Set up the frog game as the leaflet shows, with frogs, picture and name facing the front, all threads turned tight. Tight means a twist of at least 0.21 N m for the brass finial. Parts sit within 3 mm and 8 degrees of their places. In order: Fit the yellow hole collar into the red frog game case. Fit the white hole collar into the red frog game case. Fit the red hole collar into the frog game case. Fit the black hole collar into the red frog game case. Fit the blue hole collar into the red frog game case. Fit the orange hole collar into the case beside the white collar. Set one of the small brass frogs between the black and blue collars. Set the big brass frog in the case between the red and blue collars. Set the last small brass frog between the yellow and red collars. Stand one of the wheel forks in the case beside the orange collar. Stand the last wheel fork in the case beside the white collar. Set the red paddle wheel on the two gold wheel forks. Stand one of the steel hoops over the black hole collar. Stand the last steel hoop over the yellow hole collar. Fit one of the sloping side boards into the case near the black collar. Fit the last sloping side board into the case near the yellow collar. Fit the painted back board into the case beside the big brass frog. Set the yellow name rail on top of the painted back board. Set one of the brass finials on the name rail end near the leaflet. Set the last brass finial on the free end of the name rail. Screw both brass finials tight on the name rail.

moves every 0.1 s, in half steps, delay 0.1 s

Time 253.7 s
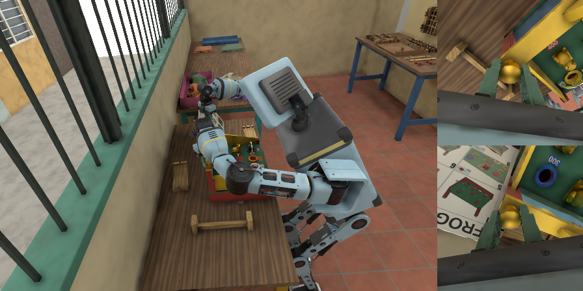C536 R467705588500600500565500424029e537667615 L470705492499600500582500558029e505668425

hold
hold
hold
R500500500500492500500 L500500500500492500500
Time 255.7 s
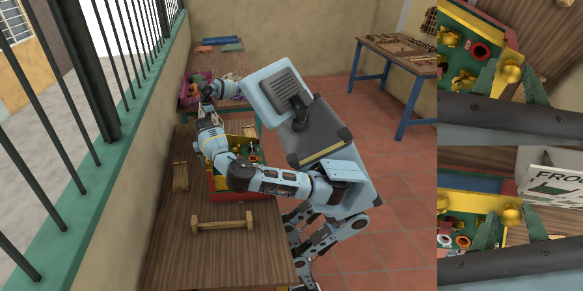C536 R467705588500600500444500583039e536669615 L471704492500600500413500451039e506664424

R500500500501390499500 L500500500500390500500e503486500
R500500500501392499500 L500500500500390500500
R500500500500392500500 L500500500500390500500
R500500500500390500500 L500500500501390499500
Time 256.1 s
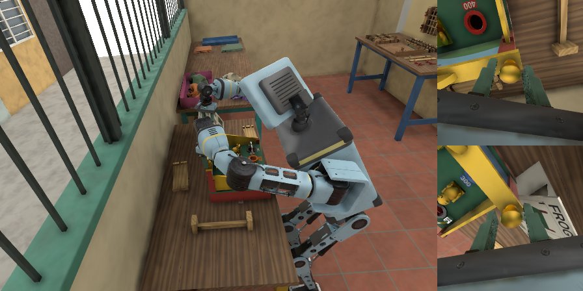C536 R467705588500600500401500515039e536670615 L471705492500600500478500403039e507662424

R500500500500390500500e504498502 L500500500500390500500
R500500500500390500500 L500500500500390500500
R500498500500390500500 L500500500500390500500
R500500500501390499500 L500500500500390500500
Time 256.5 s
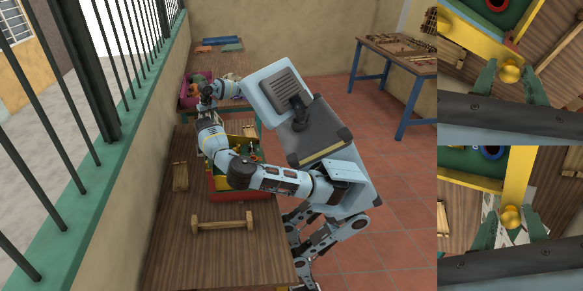C536 R467705588500600500416500445039e536669615 L471704492500600500548501412039e507661424

R500500500501390499500 L500500500500390500500
R500500500500390500500e500498500 L500500500500392500500
R500500500500390500500 L500500500500392500500
R500500500500398500500 L500500500500398500500
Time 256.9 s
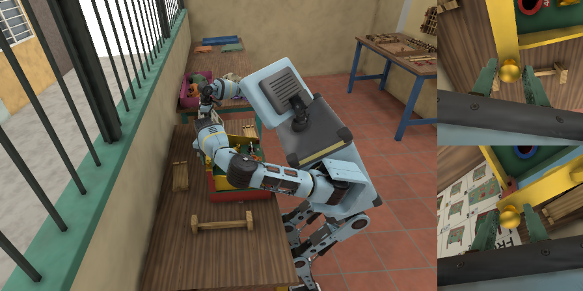C536 R467705588499600500494500400039e536670615 L471705492499600500599501486039e508658424

R500502500501436499500 L500500500501436499500
L500500500501476499500
R500500500500496500500 L500500500500496500500
R500500500500500500461 L500500500500500500461
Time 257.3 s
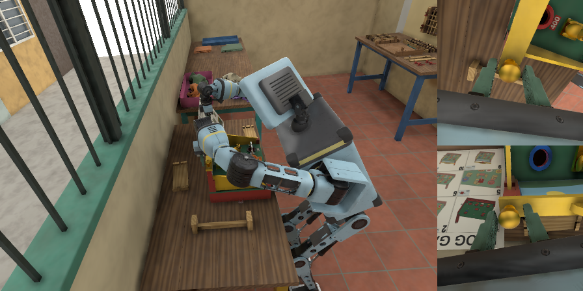C536 R467705588500600501523501403039e535671615 L471705492500600501599500515039e508657424

hold
hold
hold
R500500497499508499500 L500500500500508500500
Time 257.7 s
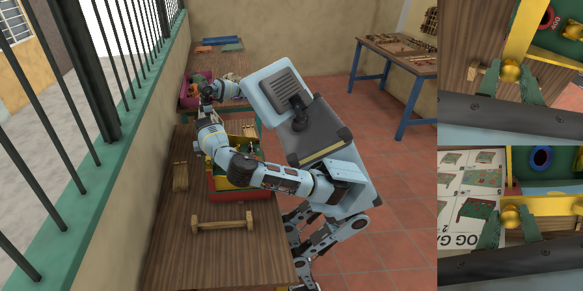C536 R467705588500600501522501403029e535671615 L470705492500600501599500515029e508657424

R500500497499546499500 L500500500500546500500
R500500497499586501500e504496502 L500500500500588500500
R500500497499606501500 L500500500500606500500
R501500499499612501500 L500500500500610500500
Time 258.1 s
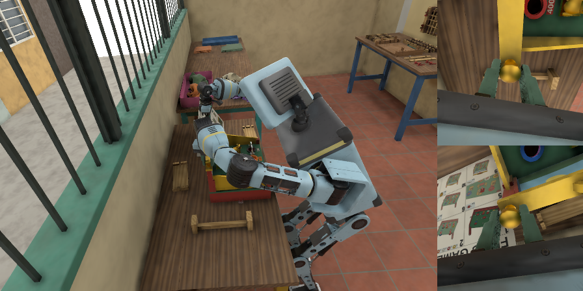C536 R467705588500600501480501402029e535670615 L470705492500600500596500471029e508659424

R501500499499610501500 L501500499500610500500
R501500499499610501500e504494502 L501500499501610501500
R501498499499610501500 L501500499500610503500
R501498499499610501500 L501500499500610503500
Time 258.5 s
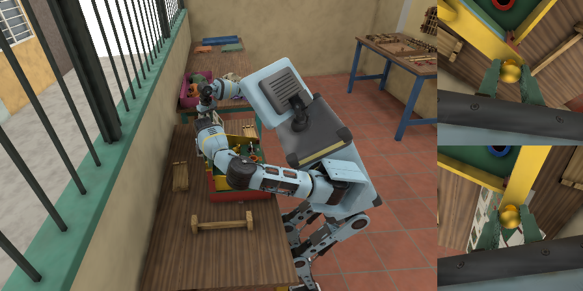C536 R466705588501600501409501458029e535669615 L470705492500600500534500406029e507661424

R501498499499610501500 L501498499500610500500
R501498499500610503500 L501498499500610500500
R503498500500610503500e506496503 L501498499500610500500
R503498500500610503500 L501498499500610500500
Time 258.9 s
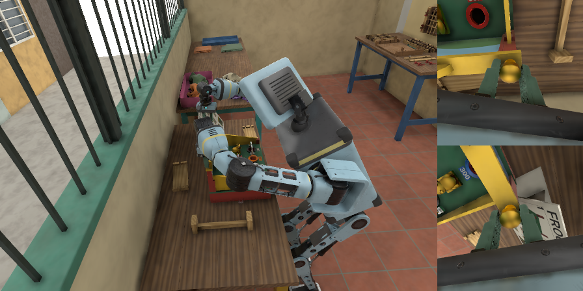C536 R466705588501600500408501539029e535669615 L470705492500600500454500411029e506663424

R503498500500610503500 L501498499500610500500
R503498500501610501500 L501498499500610500500
R503498500501610501500e504494502 L501498499500610500500
R504498499501610501500 L501498499500610500500
